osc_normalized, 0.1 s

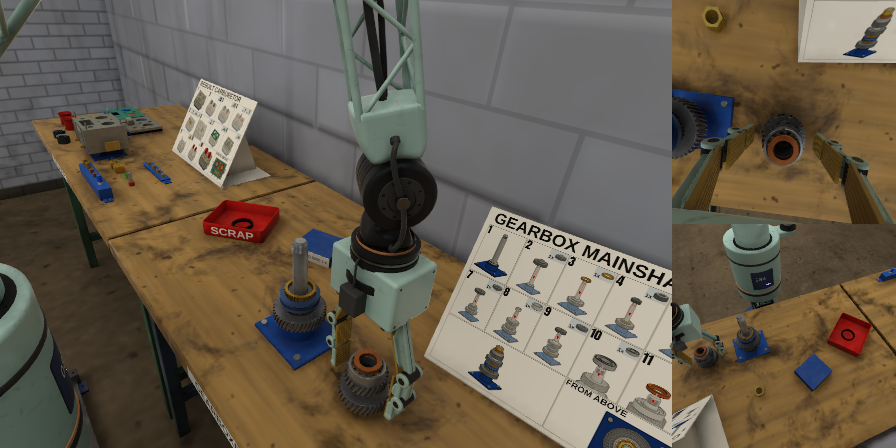R 510 -356 49, 0 0 -100, 0 -100 0, 112. Camera 169 -640 578, 58 65 -50, 76 -64 5

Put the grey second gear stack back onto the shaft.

[0.001, 0.000, -0.018, 0.000, 0.000, 0.000, -0.28]
